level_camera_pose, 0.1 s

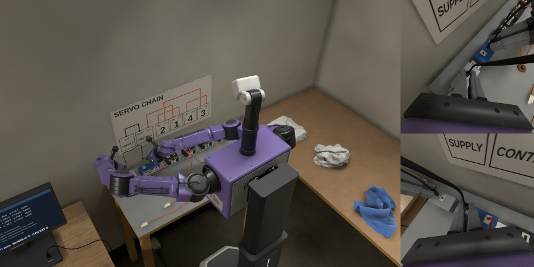R -299 1430 1354, -65 71 25, 37 1 93, 11. L -399 1430 1292, 29 78 56, 89 -1 -45, 11. Base. Camera 1550, 0 67 74, 100 0 0
R425858589435571525537501593011 L400858573529578556589499455011 B500500500

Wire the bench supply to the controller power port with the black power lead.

R425863589434571526537500593000 L400863573528578556590500455000
